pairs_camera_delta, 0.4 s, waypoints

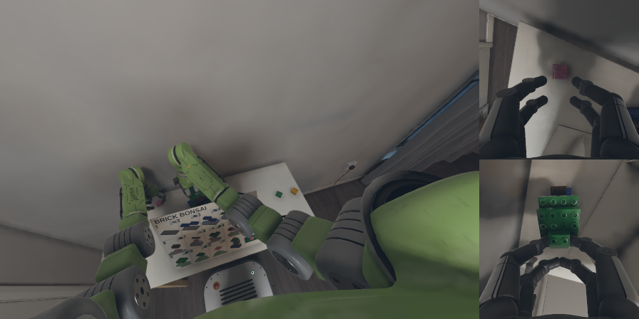R -237 145 804, -12 63 76, 63 64 -44, 25, tips 18 -20 146, 18 21 146, -18 6 141, -18 -4 141. L -433 221 891, 0 59 81, 80 -48 36, 38, tips 18 27 147, 18 -27 147, -18 -27 147, -18 27 147. Base. Camera 909, 0 -59 -81

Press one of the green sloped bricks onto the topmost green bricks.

R: position x=+0 y=+1 z=+1 rotation rx=-0.1 ry=+0.0 rz=+0.0 grip=-6 thumb thumb_x=+0 thumb_y=+0 thumb_z=+0 middle middle_x=+0 middle_y=+0 middle_z=+0 ring ring_x=+0 ring_y=+0 ring_z=+0 | L: position x=+0 y=+0 z=+0 grip=+1 thumb thumb_x=+0 thumb_y=+0 thumb_z=+0 index index_x=+0 index_y=+0 index_z=+0 middle middle_x=+0 middle_y=+0 middle_z=+0 ring ring_x=+0 ring_y=+1 ring_z=+0 | base forward=+0 left=+0 turn_left=+0.0
